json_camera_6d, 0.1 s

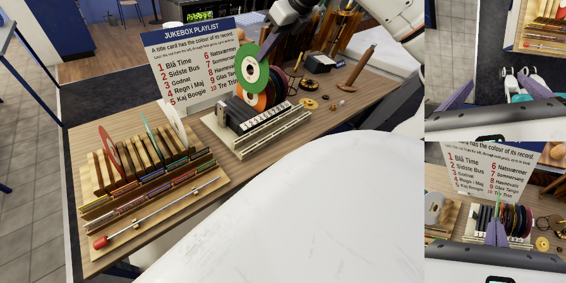R 158 -272 556, -27 29 92, 82 -43 38, 1. L -343 241 109, 0 66 75, 68 -55 49, 128. Base. Head -41 49. Camera 1303, 0 -66 -75
{"right": {"position": [0.158, -0.272, 0.556], "rotation": [-0.507, -0.853, 0.124, 0.818, -0.430, 0.381], "gripper": 0.001}, "left": {"position": [-0.343, 0.241, 0.109], "rotation": [-0.737, -0.507, 0.447, 0.676, -0.551, 0.488], "gripper": 0.128}, "base": [0.000, 0.000, 0.000], "head": [-0.709, 0.848]}

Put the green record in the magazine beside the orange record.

{"right": {"position": [0.160, -0.258, 0.581], "rotation": [-0.505, -0.855, 0.119, 0.819, -0.431, 0.377], "gripper": 0.000}, "left": {"position": [-0.343, 0.241, 0.109], "rotation": [-0.737, -0.507, 0.448, 0.676, -0.551, 0.489], "gripper": 0.128}, "base": [0.000, 0.000, 0.000], "head": [-0.709, 0.846]}
